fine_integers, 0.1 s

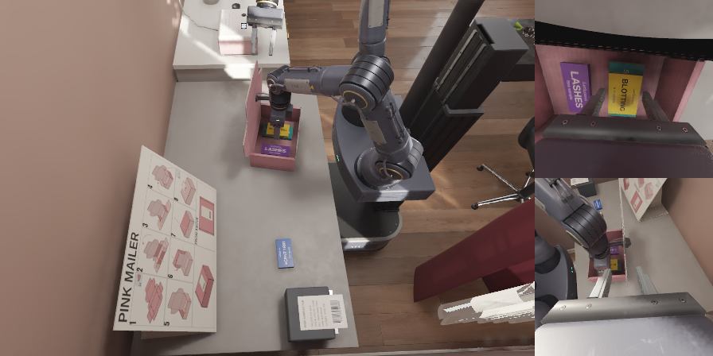R 461 -144 258, 13 70 -70, 98 -18 0, 44. L 409 -12 30, 1 0 -100, -18 -98 0, 67. Base. Camera 484 699 878, -3 -51 -86, -100 4 1
46100,-14389,25789,-19378,-16109,-8127,4445,40899,-1242,3038,-31282,2856,-80,6743,0,0,0

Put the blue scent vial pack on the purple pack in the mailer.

46089,-14383,25796,-19384,-16117,-8123,4445,40840,-1181,6769,-31269,2841,-55,6743,-18,7,1
